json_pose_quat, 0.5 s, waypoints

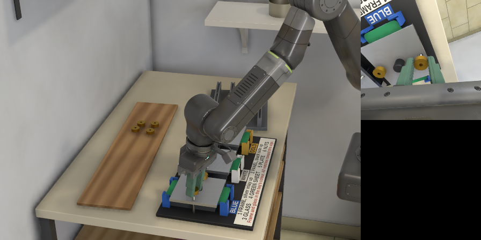R 491 359 86, 14 -3 -99, 18 98 0, 25. Base. Camera 17 1526 948, 35 -81 -47, -92 -39 -2
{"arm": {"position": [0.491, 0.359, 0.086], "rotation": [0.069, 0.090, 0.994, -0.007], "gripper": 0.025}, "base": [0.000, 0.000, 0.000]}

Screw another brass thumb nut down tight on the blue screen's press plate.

{"arm": {"position": [0.491, 0.359, 0.072], "rotation": [0.071, 0.092, 0.993, -0.006], "gripper": 0.000}, "base": [0.000, 0.001, 0.000]}
